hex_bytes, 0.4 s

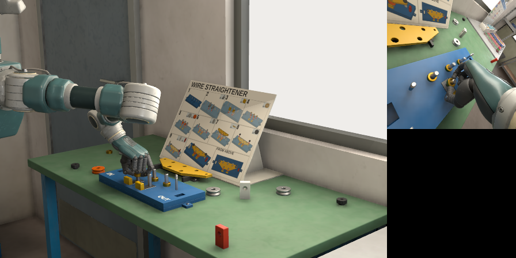R -186 563 1716, 0 100 0, 93 0 -36, 9, tips 18 29 106, 18 64 108, 6 44 65, -10 42 58, -21 41 53. Base. Camera 602, 0 23 97, 100 2 0

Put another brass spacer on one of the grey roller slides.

7FC806898800800800EBB8027FD80D7F78298188007FC811800800800800800800800800800
